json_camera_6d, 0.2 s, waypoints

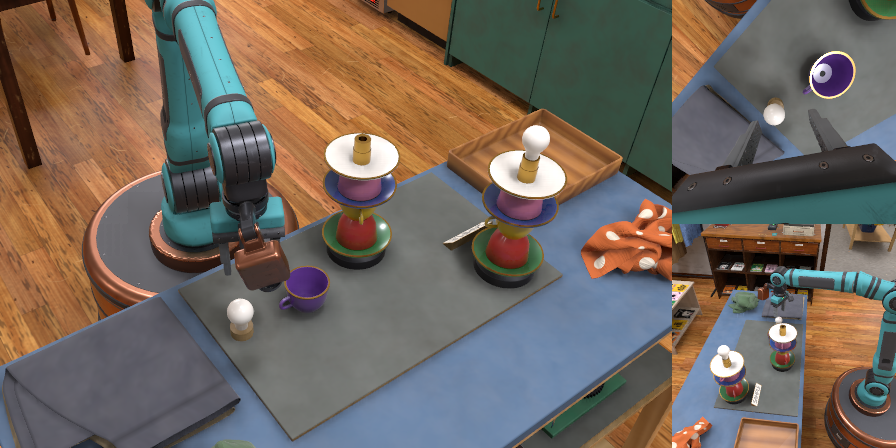R -139 65 1217, -1 75 67, 99 -10 13, 66. Camera 1022, 3 -74 -67
{"arm": {"position": [-0.139, 0.065, 1.217], "rotation": [-0.160, -0.660, 0.734, 0.987, -0.095, 0.129], "gripper": 0.066}}

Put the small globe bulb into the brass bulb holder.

{"arm": {"position": [-0.159, 0.102, 1.218], "rotation": [-0.320, -0.642, 0.697, 0.947, -0.200, 0.251], "gripper": 0.066}}
